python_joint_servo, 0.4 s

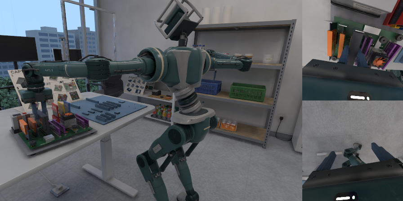R joints 92 135 -77 131 -81 101 -118, 141 -498 188, 1 1 -100, -91 -42 -1, 110. L joints 88 104 -92 73 92 -86 -25, 240 709 111, 1 0 -100, 12 -99 0, 23. Torso joints 309. Base. Camera -645 826 413, 72 -64 -28, -66 -75 3
right.servo_j([1.609, 2.348, -1.346, 2.281, -1.416, 1.767, -2.057])
right.gripper.move(0.110)
left.servo_j([1.537, 1.820, -1.598, 1.267, 1.601, -1.506, -0.435])
left.gripper.move(0.023)
torso.move(0.309)
base.move(0.000, 0.000, 0.000)

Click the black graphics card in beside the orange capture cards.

right.servo_j([1.610, 2.348, -1.347, 2.280, -1.417, 1.766, -2.058])
left.servo_j([1.529, 1.818, -1.621, 1.264, 1.613, -1.477, -0.444])
left.gripper.move(0.000)
